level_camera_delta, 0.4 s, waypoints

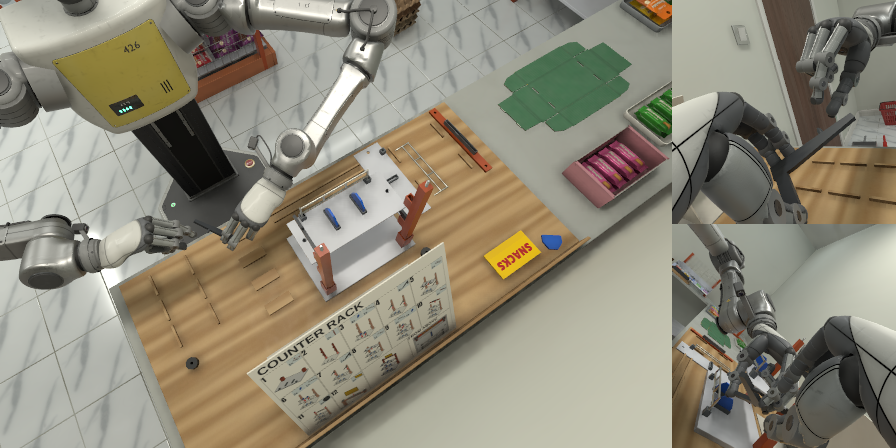R -333 702 257, 67 73 12, 67 -67 33, 14, tips 15 29 134, 16 72 136, 7 47 80, -11 43 71. L -241 748 290, -50 81 -29, 24 46 86, 45, tips 13 -17 134, 26 -79 136, 7 -78 135, -11 -46 60. Base. Camera 1701, -2 92 38, 100 2 0

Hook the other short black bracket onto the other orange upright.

R517507522503504476501t500500500i500500500m500500500r500500500 L500500500500500500485t502478496i499511498m500510497r500501501 B500500500
